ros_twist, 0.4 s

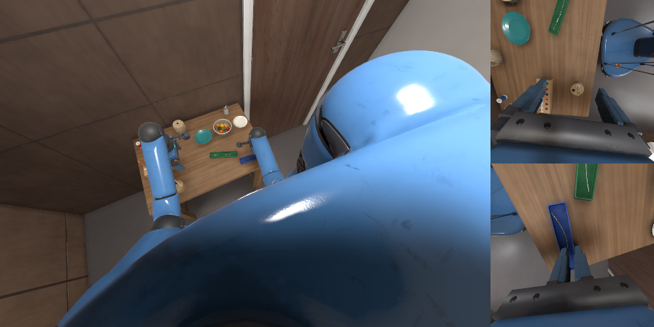R 433 -356 862, 14 -6 -99, 95 -28 15, 14. L 528 13 1054, 4 -8 -100, -95 31 -6, 94. Camera 79 -36 1734, 33 -24 -91, -59 -81 0

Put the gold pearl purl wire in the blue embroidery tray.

right_twist: {linear: {x: 0.018, y: -0.007, z: 0.126}, angular: {x: -0.18, y: -0.52, z: 0.00}}
right_gripper: {position: 0.083}
left_twist: {linear: {x: 0.000, y: 0.000, z: 0.000}, angular: {x: 0.00, y: 0.00, z: 0.00}}
left_gripper: {position: 0.094}
